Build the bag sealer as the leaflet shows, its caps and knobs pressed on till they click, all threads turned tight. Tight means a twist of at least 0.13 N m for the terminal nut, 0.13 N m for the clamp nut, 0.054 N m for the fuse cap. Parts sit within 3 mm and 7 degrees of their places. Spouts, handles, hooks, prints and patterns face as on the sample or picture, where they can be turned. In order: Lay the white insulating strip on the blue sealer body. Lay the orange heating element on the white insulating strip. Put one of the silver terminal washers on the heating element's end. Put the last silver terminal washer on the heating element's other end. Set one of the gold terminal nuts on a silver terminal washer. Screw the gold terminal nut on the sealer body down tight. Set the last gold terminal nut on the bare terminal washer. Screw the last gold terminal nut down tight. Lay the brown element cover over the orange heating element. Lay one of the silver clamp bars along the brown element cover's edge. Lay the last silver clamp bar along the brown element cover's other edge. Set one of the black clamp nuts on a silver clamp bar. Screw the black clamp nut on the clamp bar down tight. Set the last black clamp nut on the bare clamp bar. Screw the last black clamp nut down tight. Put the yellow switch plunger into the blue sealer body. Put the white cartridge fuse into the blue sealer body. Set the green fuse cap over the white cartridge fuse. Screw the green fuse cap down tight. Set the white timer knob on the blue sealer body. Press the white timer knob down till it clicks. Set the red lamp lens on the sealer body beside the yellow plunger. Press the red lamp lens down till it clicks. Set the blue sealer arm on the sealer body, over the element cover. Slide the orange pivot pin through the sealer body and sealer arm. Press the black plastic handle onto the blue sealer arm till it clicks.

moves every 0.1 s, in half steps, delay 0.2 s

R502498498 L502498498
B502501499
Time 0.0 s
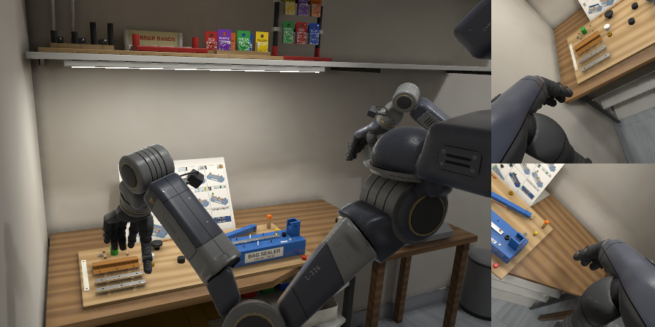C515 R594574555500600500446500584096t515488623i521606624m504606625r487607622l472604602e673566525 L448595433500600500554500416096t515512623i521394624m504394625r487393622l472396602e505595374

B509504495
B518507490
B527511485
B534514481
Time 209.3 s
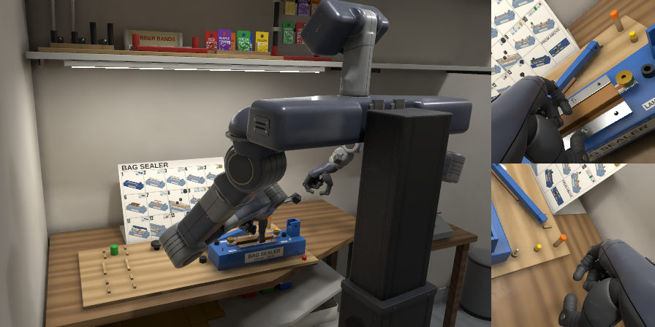C515 R570619604499600500412499547010t517530607i518565608m507544574r490540566l478539560e655573546 L512640555499600509541509409016t517475607i517431608m506457574r490460566l478461559e464609476

L403496532496500500500
L403504532496500500500
L405510532
L405518532498498500500e478480491
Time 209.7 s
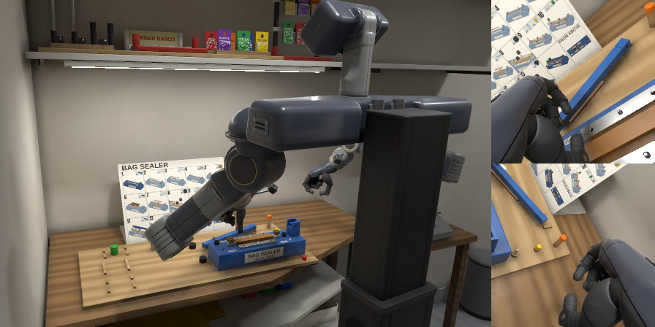C515 R570619605499600500412499547010t517530607i518565608m507544574r490540566l478539560e655574546 L492637562499600506541505409017t517475607i517431608m506457574r490460566l478461559e456604473

L409524531496498498500e480478499
L417532529e488484502
L427540525498500500500
L445544518
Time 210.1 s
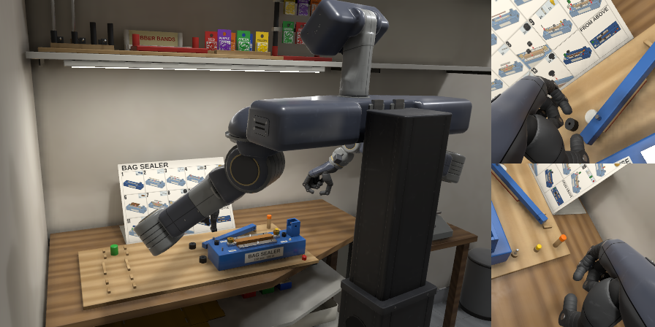C515 R570619604499600500412499547010t517530607i518565608m507544574r490540566l478539560e655574546 L471641569500600502542502409017t517475607i517431608m506457574r490460566l478461559e451599471

L464544511498500500500
L482538503
L494528500
L498514498
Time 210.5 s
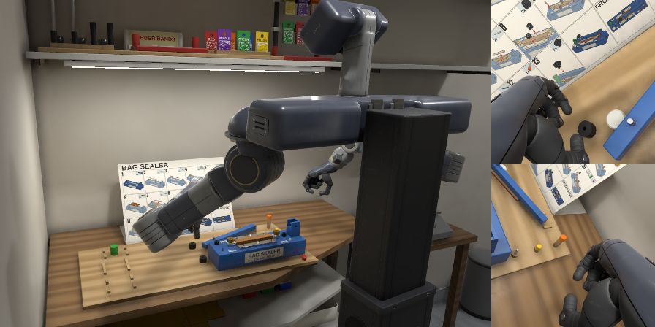C515 R570619604499600500412499547010t517530607i518565608m507544574r490540566l478539560e655573546 L458650574500600500541500409017t517475607i517431608m506457574r490460566l478461559e451598472

hold
hold
hold
L502514498t500503500i500497500
L502528498500498502500
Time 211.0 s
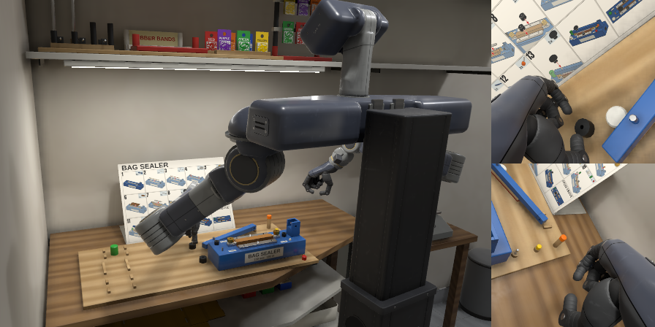C515 R570619604499600500412499547010t517530607i518565608m507544574r490540566l478539560e655573546 L458654574500600500541500409017t517475607i517431608m506457574r490460566l478461559e452600472

L502528498
L500520498500500500500
L500510498
hold
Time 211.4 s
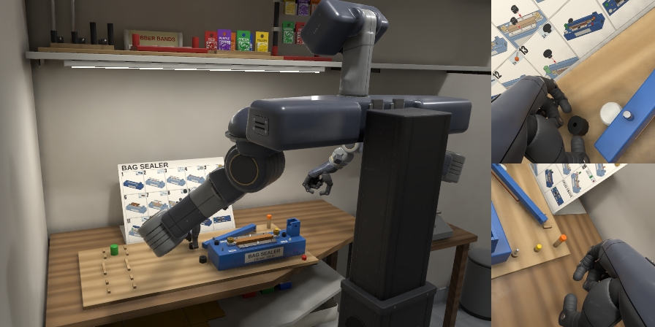C515 R570619604499600500412499547010t517530607i518565608m507544574r490540566l478539560e655573546 L458659574499600500542500409021t517478607i517428608m506457574r490460566l478461559e453601473

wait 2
Lt500495500i500505500
hold
Li500505500
Lt500498500i500505500
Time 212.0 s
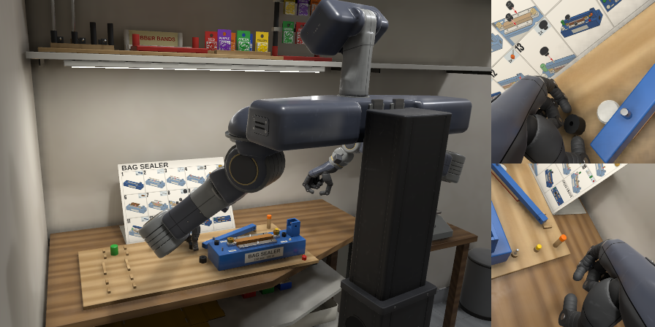C515 R570619604499600500412499547010t517530607i518565608m507544574r490540566l478539560e655573546 L458660574500600500542500409020t517477607i517429608m506457574r490460566l478461559e454602473

Li500505500
Lt501498500i501505500
Lt500501499i500501499
Lt500497498i500503498m500500499r500500499l501500499
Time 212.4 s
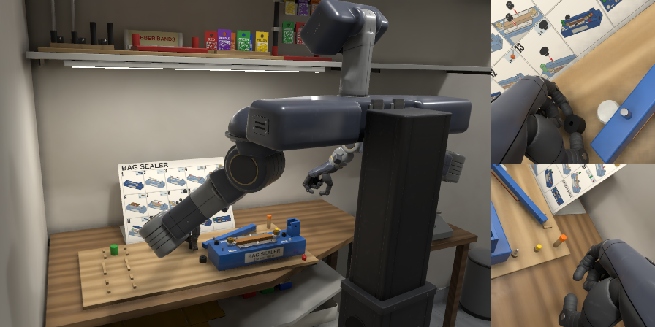C515 R570619604499600500412499547010t517530607i518565608m507544574r490540566l478539560e655573546 L458660574500600500542500409013t517473607i517435608m507457574r490460566l478461559e454602473

Lt500494497i501505497m500500497r500500497l501500497
Lt500493497i501506497
L500498498t500493498i501508497m500500497r500500497
L500496498m500500497r500500497l501499498
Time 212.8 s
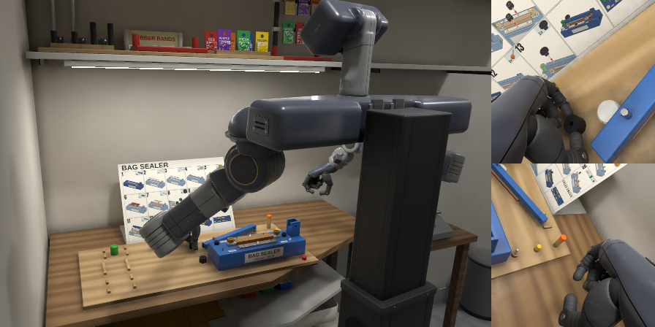C515 R570619604499600500412499547010t517530607i518565608m507544574r490540566l478539560e655573546 L458660574500600500542500409011t517472606i518436607m507457573r490460565l479461558e454602473

L502482496500498500500m500500497l501499498e492492504
L506462496500492500500m500500497r500500497l500499498e490488506
L522446493500486500500e496492510
L548436490500480500500t501494497i502509496m500500497r500499497l500500498e505496518
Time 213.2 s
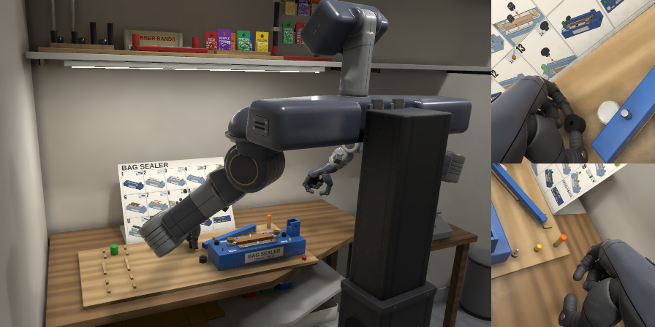C515 R570619605499600500412499547010t517530607i518565608m507544574r490540566l478539560e655574546 L458659574500600500543500409010t517471606i518436608m507456569r490460561l479460555e453601473

L573438487500476500500e513500529
L587450483500474500500m500500497l500499498e523502539
L595464482500474500500e532506547
L599474482500474500500m500499498r499499499l500499499e540506554
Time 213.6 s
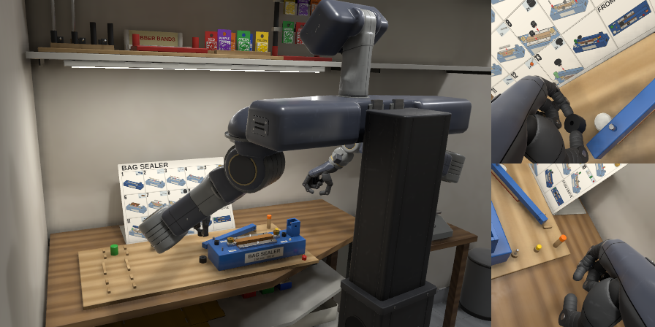C515 R570619604499600500412499547010t517530607i518565608m507544574r490540566l478539560e655574546 L468646573500600500555500417010t518471607i518436608m507456566r490459558l479460553e454600476

L599482482498474500500e546504556
L593486481498476500500e550502556
L583492483500478500500t499494497m500499499r500499499l500499499e548502548
L569498485500482500500
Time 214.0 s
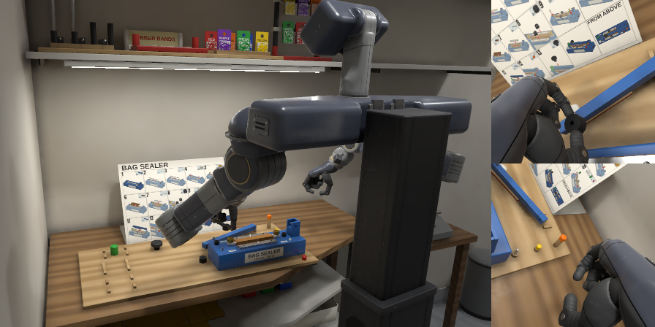C515 R570619605499600500412499547010t517530607i518565608m507544574r490540566l478539560e655573546 L490640569500600500571500429010t518471606i518436608m507456563r490458557l478459552e462602487

L550502488500486500500
L534506491500490498500
L518506493
L506502496
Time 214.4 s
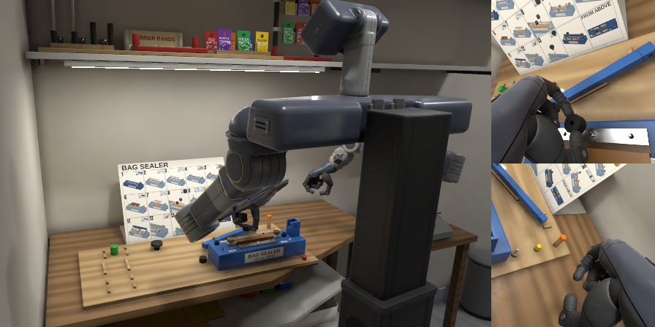C515 R570619605499600500412499547010t517530607i518565608m507544574r490540566l478539560e655573546 L505639566499600500580501440011t518471607i518436608m507455562r490458556l478458551e472602495

L500500498500500500500
hold
hold
L500506498
L500512496
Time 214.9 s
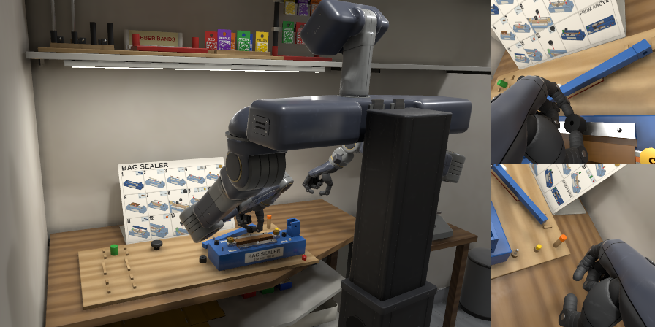C515 R570619604499600500412499547010t517530607i518565608m507544574r490540566l478539560e655573546 L508640566500600500582500442011t518471607i518436608m507455562r490458556l478458551e474603496

L500512496
L498508498
L498506498
L498504498
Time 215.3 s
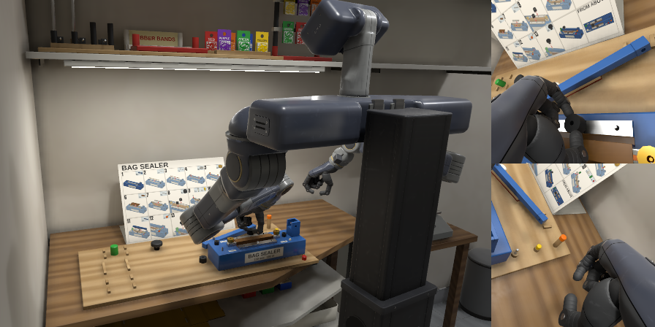C515 R570619605499600500412499547010t517530607i518565608m507544574r490540566l478539560e655573546 L508642566500600500582500442011t518471607i518436608m507455562r490458556l478458551e474604496

L500502498
hold
hold
Lt500497498i500505498
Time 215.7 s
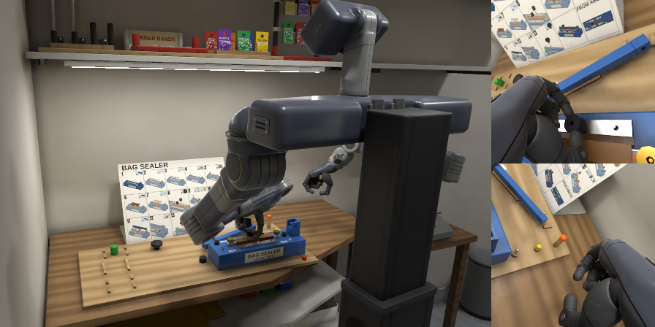C515 R570619604499600500412499547010t517530607i518565608m507544574r490540566l478539560e655573546 L508643566500600500582500442011t517471607i518436608m507455562r490458556l478458551e474604495

Lt501500500i500501500
Lt500502500i500499500
Lt500503500i500497500
Lt499504500i500497500
Li500497500
Lt500501500m500501503r500501502l500501501
Lm500501506r500503503l501502504
Lr500501506l500501503
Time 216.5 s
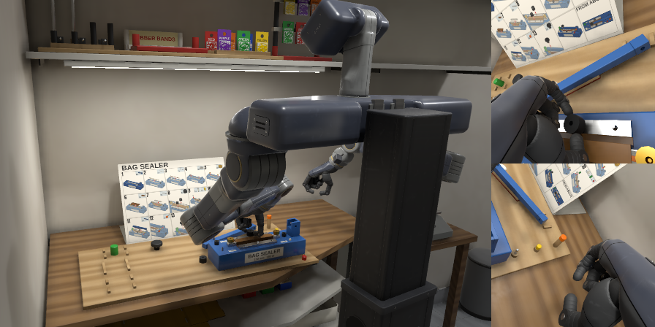C515 R570619605499600500412499547010t517530607i518565608m507544574r490540566l478539560e655573546 L508643566500600500582500442017t517475607i518432608m507455562r490458556l478458551e474604495

Li499500500m500500506r500501504l501502505
Lm500500506r500500503l500500503
Lm500501505r500500502l500500503
Lr500500502l500500502
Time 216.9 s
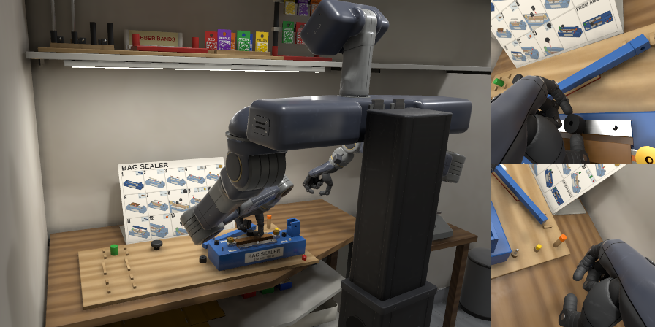C515 R570619604499600500412499547010t517530607i518565608m507544574r490540566l478539560e655573546 L508643566500600500582500442017t517475607i518432608m507456569r490460561l478460555e474604495

Lr500500502
Lr500500502
L494500490r500500502l501500501
L485500477r500500502
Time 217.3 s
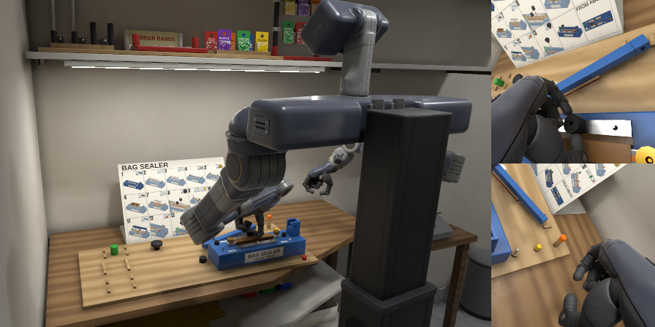C515 R570619605499600500412499547010t517530607i518565608m507544574r490540566l478539560e655573546 L508643566500600500582500442016t517475607i517432608m507457574r490460564l478460558e474604495

L491502472
L509500474l500501501e498504496
L516500493
L513498519
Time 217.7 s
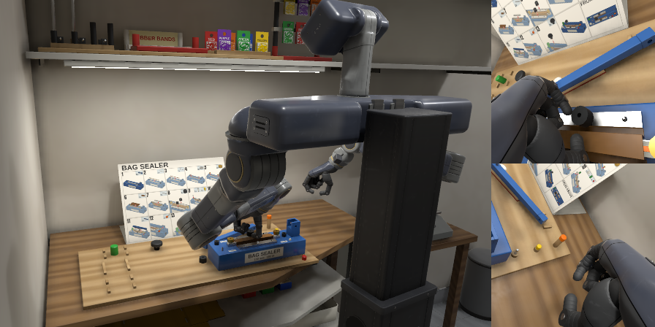C515 R570619604499600500412499547010t517530607i518565608m507544574r490540566l478539560e655573546 L507644562500600500582500442016t517475607i517432608m507457574r490460566l479460559e473606492

L519498527
L539498521i500501499
L525500521
L481500527i501506498
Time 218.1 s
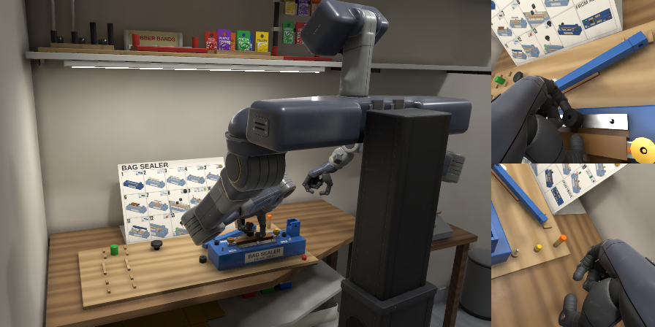C515 R570619605499600500412499547010t517530607i518565608m507544574r490540566l478539560e655574546 L510644565500600500582500443018t517475607i516428609m507457574r490460566l479461560e475604496

L457498516i501505498
L468498487i500501500e477500485
L473500471
L459500474
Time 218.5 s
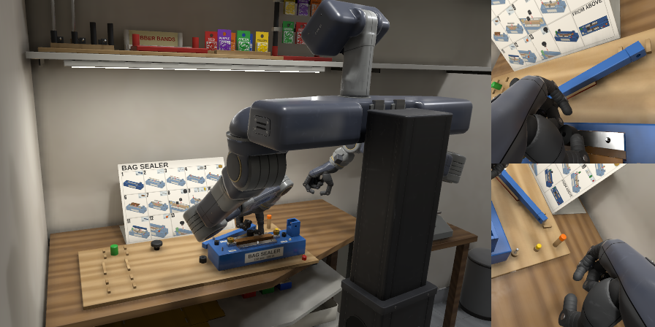C515 R570619605499600500412499547010t517530607i518565608m507544574r490540566l478539560e655574546 L508644570500600500581500442017t519476607i517432607m507457574r490460566l479461560e476603498

L471500475t497497498i500499500
L513500468t497495497
L541500478
L532498507t500499500
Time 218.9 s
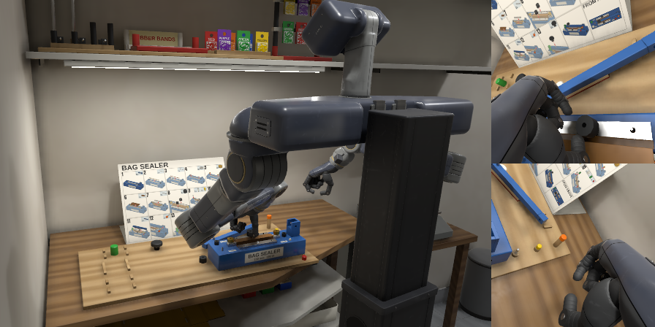C515 R570619604499600500412499547010t517530607i518565608m507544574r490540566l478539560e655574546 L504644564500600500582500442017t517476607i517432608m507457574r490460566l479461560e471605492

L525498523t501501501
L539498519e525484533
L523500521
L479500527i501507498
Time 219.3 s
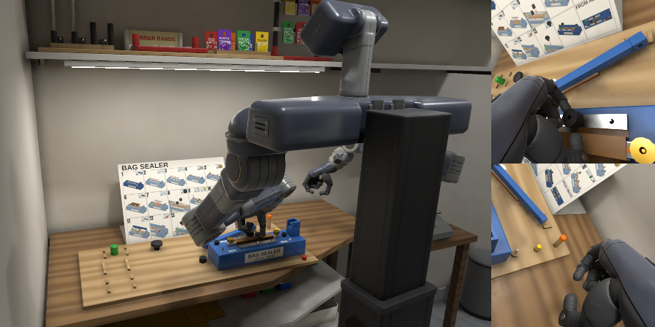C515 R570619605499600500412499547010t517530607i518565608m507544574r490540566l478539560e655574546 L511644565500600500582500443018t517474606i516427609m507457574r490460566l479461560e476605495

L457498516i501505499
L468498487i500501500
L475500471
L459500474t497498499
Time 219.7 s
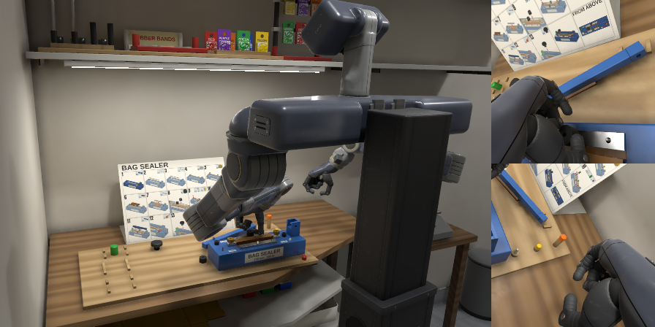C515 R570619605499600500412499547010t517530607i518565608m507544574r490540566l478539560e655574546 L508644570500600500582500442017t519476607i517433607m507457574r490460566l479461560e476603498

L471500475i500499500e479506477
L511500468t497495497e500506494
L539500477t499497499
L532498507t500499500
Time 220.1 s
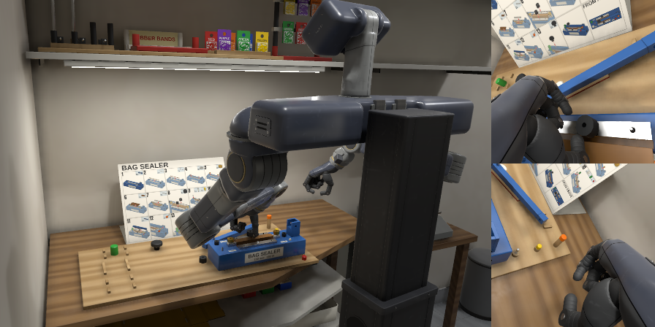C515 R570619604499600500412499547010t517530607i518565608m507544574r490540566l478539560e655574546 L504644564500600500582500442017t517475607i517432608m507457574r490460566l479461560e471605492

L527498523t501501500
L539498519t501501500
L523500519
L479500527i501507498
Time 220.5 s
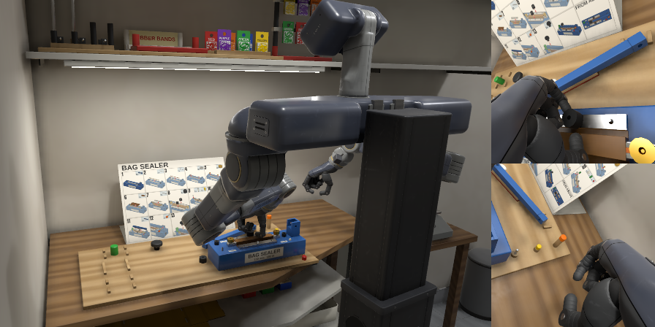C515 R570619605499600500412499547010t517530607i518565608m507544574r490540566l478539560e655574546 L511644566500600500582500443017t517474606i516427609m507457574r490460566l479461560e475605496

L455498516
L468498487i500501500e477500485
L475500471
L459500474
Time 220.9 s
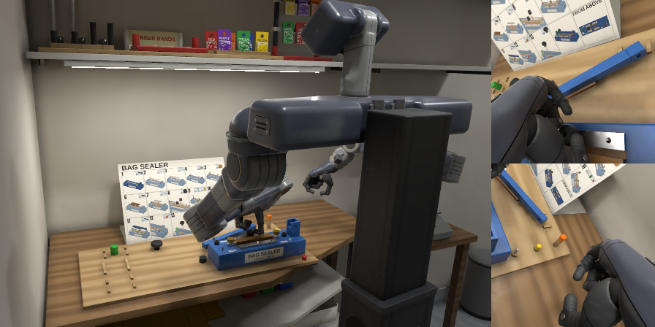C515 R570619605499600500412499547010t517530607i518565608m507544574r490540566l478539560e655574546 L508644570500600500581500442017t519476606i517432607m507457574r490460566l479461560e476603498

L471500473t496497499i500499500
L511500468
L539502477
L532498507t501500500
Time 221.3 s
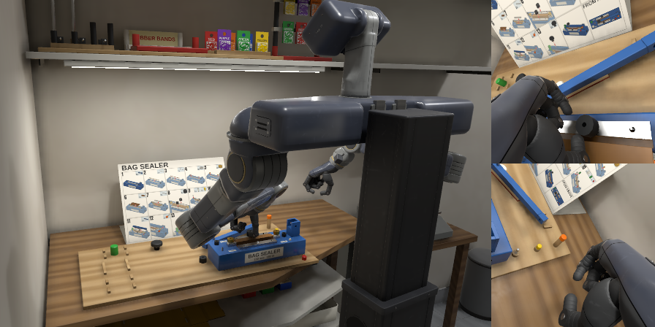C515 R570619604499600500412499547010t517530607i518565608m507544574r490540566l478539560e655574546 L504644563500600500582500442016t517475607i517432607m507457574r490460566l479461560e472605492

L525498523t501500500
L539498519i500501500
L523498521e515484527
L481500527i501507498e491482514
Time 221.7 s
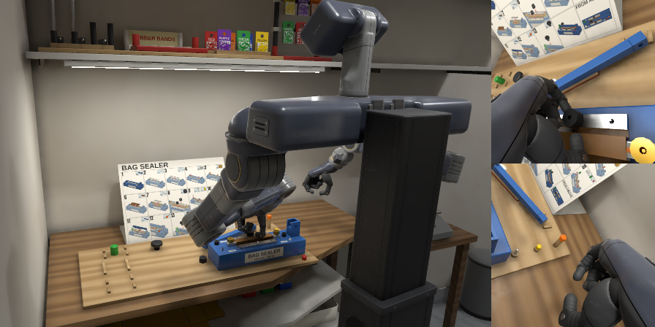C515 R570619605499600500412499547010t517530607i518565608m507544574r490540566l478539560e655574546 L510644565500600500582500443018t517474606i516427608m507457574r490460566l479461560e476605495

L457498516i501505498
L468498487i500501500
L473500471
L457500472
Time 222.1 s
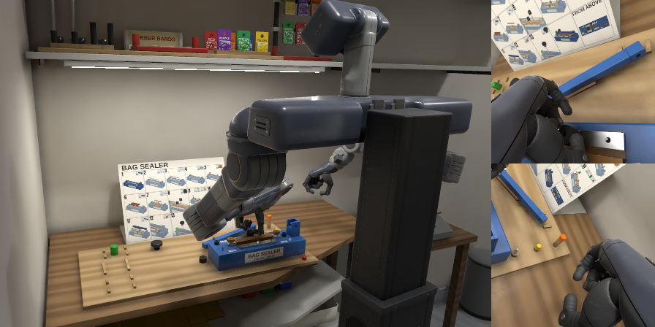C515 R570619605499600500412499547010t517530607i518565608m507544574r490540566l478539560e655574546 L508644570500600500581500442016t519476606i517433607m507457574r490460566l479461560e476603498

L471500475t496497499i500499500
L513500468
L541500478
L532498507t501500500
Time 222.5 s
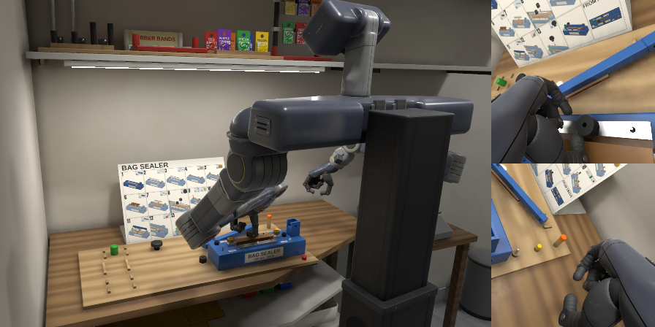C515 R570619604499600500412499547010t517530607i518565608m507544574r490540566l478539560e655574546 L504644564500600500582500442016t517475607i517432608m507457574r490460566l479461560e472605492

L525498523
L537498519e523484535
L529500517
L499500520i501507498
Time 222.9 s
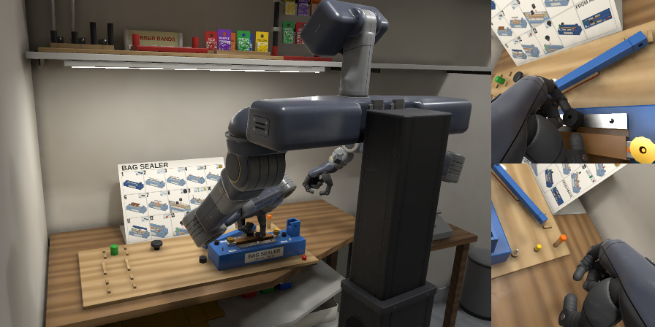C515 R570619605499600500412499547010t517530607i518565608m507544574r490540566l478539560e655574546 L510644565500600500582500443018t517474606i516427609m507457574r490460566l479461560e476605495

L476498509i501507498
L469498485i500502500
L477500475
Li500499501
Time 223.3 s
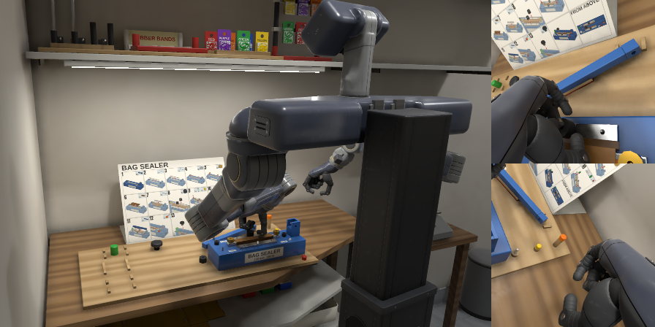C515 R570619605499600500412499547010t517530607i518565608m507544574r490540566l478539560e655574546 L510644568500600500582500442015t517475606i517433607m507457574r490460566l479461560e477603498

Li500499500
hold
hold
L491498484
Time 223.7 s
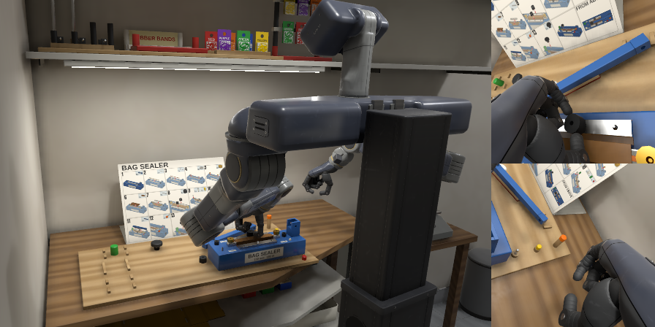C515 R570619604499600500412499547010t517530607i518565608m507544574r490540566l478539560e655574546 L508644566500600500582500442015t517474606i517432608m507457574r490460566l479461560e475605495

L485498471
L497500472
L515500483
L518500505
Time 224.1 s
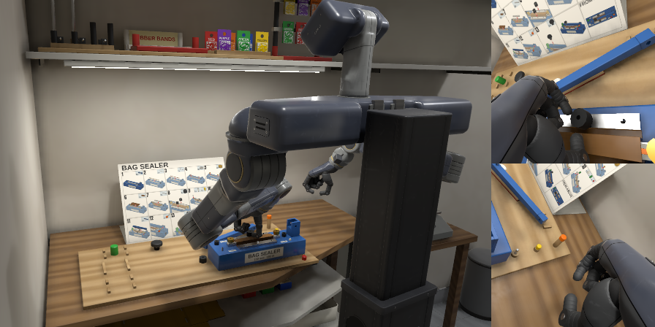C515 R570619604499600500412499547010t517530607i518565608m507544574r490540566l478539560e655574546 L506644563500600500582500442016t517474606i517432607m507457574r490460566l479461560e473606493

L515498525
L529498527e519482535
L537498519
L505500522i501505499
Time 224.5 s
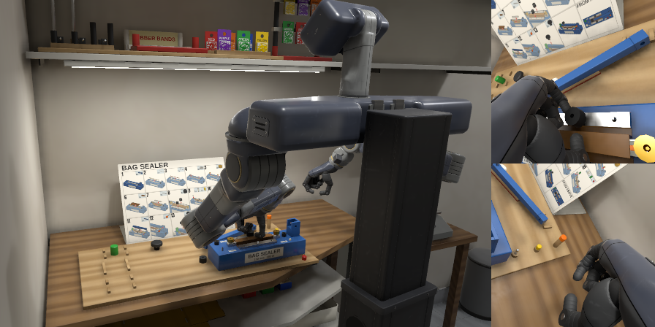C515 R570619604499600500412499547010t517530607i518565608m507544574r490540566l478539560e655574546 L510644565500600500582500443017t517474606i517428608m507457574r490460566l479461560e475606494

L465500527i501507498
L458496504i500502500
L473498475
L469500471
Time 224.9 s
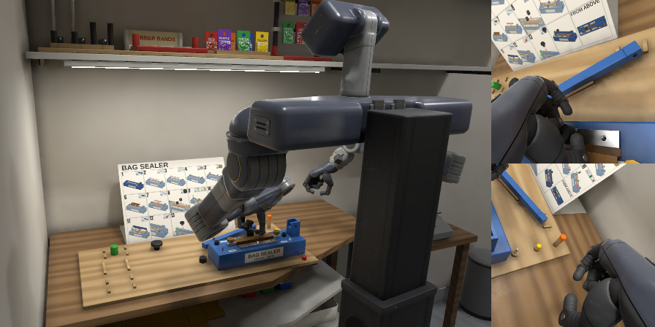C515 R571619605499600500412499547010t517530607i518565608m507544574r490540566l478539560e655574546 L508644570500600500582500442015t517475606i517433607m507457574r490460566l479461560e477603498

L461500475t496498499i500499500e475504473
L491500472t496496498
L529500469
L538500491
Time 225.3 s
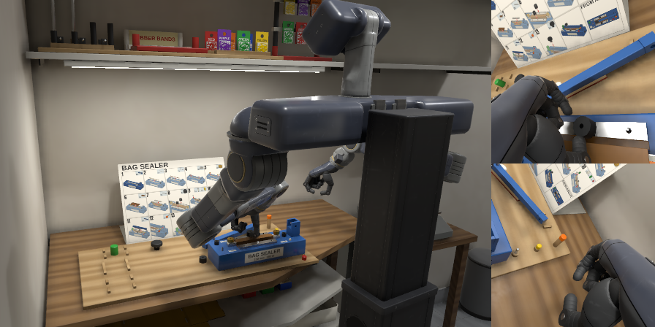C515 R571619604499600500412499547010t517530607i518565608m507544574r490540566l478539560e655573546 L503644564500600500582500442018t517477607i517432608m507457574r490460566l479461560e472605493

L527498519t501500500
L531498523
L537498517
L503500524i501505498
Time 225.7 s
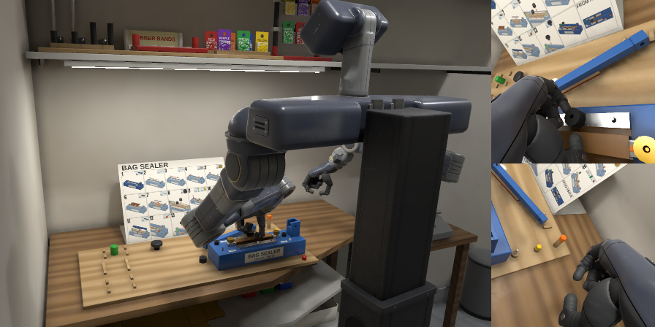C515 R570619605499600500412499547010t517530607i518565608m507544574r490540566l478539560e655573546 L510644565500600500582500443017t517474606i517428609m507457574r490460566l479461560e475605495

L463500527i501507498e482486505
L458498502i500502499
L475498475
L469500469i500499500
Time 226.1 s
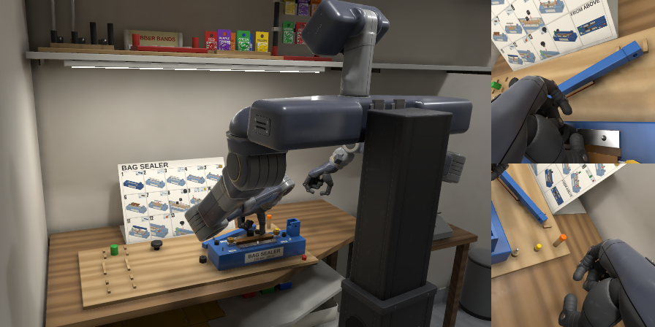C515 R570619605499600500412499547010t517530607i518565608m507544574r490540566l478539560e655574546 L508644570500600500582500442016t517475606i517432607m507457574r490460566l479461560e477603498

L459500474t497498500i500499501
L489500472t496497499
L531500471t497496498
L540500492t499499499
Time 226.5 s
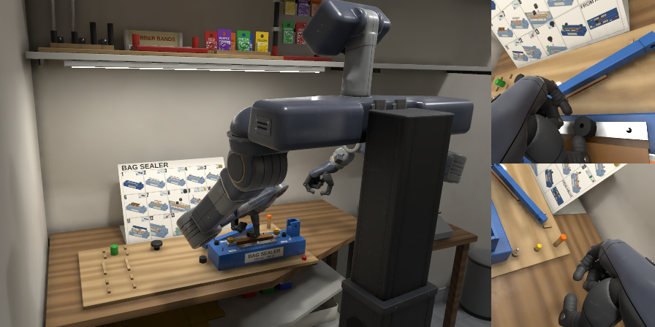C515 R571619604499600500412499547010t517530607i518565608m507544574r490540566l478539560e655573546 L503644564500600500582500442018t517476607i517431608m507457574r490460566l479461560e472605492

L525498519t501500500
L529498523e519482535
L537498517
L503498524i501505498
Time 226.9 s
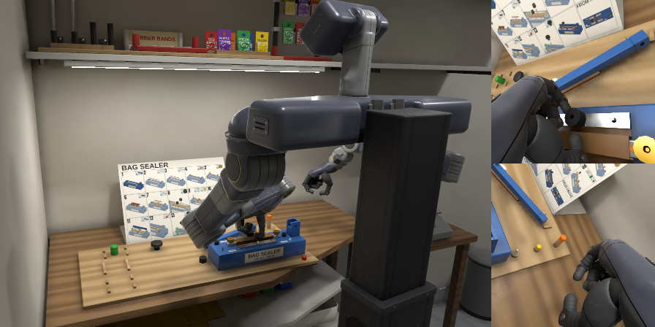C515 R570619605499600500412499547010t517530607i518565608m507544574r490540566l478539560e655574546 L510644565500600500582500443017t516474606i517429609m507457574r490460566l479461560e476606494

L463500527i501507498
L458498504i500502499
L475498475
L469500469
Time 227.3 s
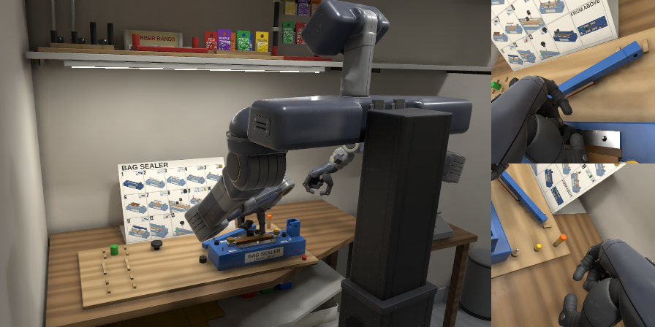C515 R570619605499600500412499547010t517530607i518565608m507544574r490540566l478539560e655574546 L508644570500600500582500442016t517475607i517432607m507457574r490460566l479461560e477603498

L461500475i500499500
L491500472t496496498e491506486
L529500469e510504502
L538500491
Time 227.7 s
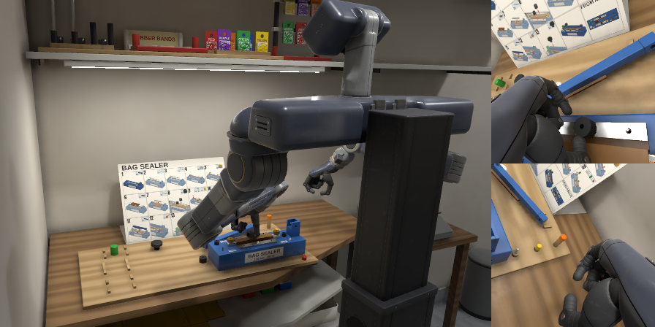C515 R571619604499600500412499547010t517530607i518565608m507544574r490540566l478539560e655573546 L503644565500600500582500442018t518477608i517432607m507457574r490460566l479461560e473606492

L527498519t501500500
L531498523
L537498517
L503500522i501505499
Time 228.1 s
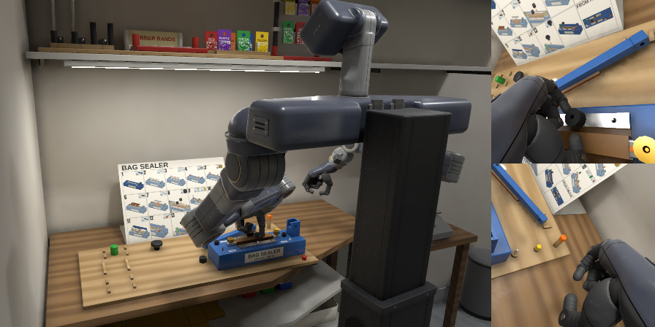C515 R570619605499600500412499547010t517530607i518565608m507544574r490540566l478539560e655574546 L510644565500600500582500443017t517474606i517428608m507457574r490460566l479461560e475605495

L463500527i501507498
L458498504i500502500
L475498475e479504481
L469500469
